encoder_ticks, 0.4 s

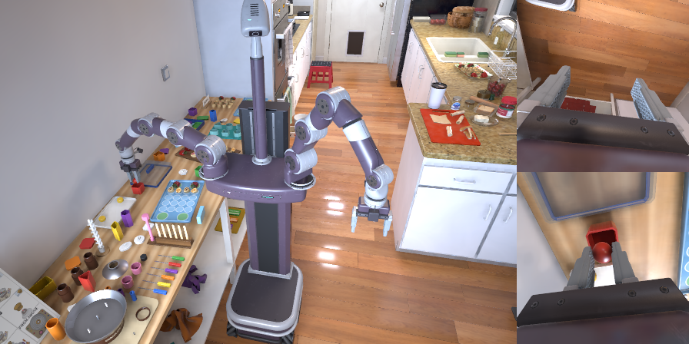R joints 105 71 4 55 0 48 -104, -80 -712 84, -1 0 -100, 1 100 0, 29. L joints 49 18 5 113 0 44 -49, 295 457 293, 0 0 -100, 0 100 0, 94. Torso joints 782. Base. Camera 1200 322 1154, -79 -21 -58, -23 97 -5
3241,2861,2099,2677,2043,2599,862,29,2603,2257,2105,3330,2048,2549,1493,94,782,0,0,2048

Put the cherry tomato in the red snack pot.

3239,2893,2103,2658,2043,2582,863,28,2603,2257,2105,3330,2048,2548,1493,94,782,0,0,2048
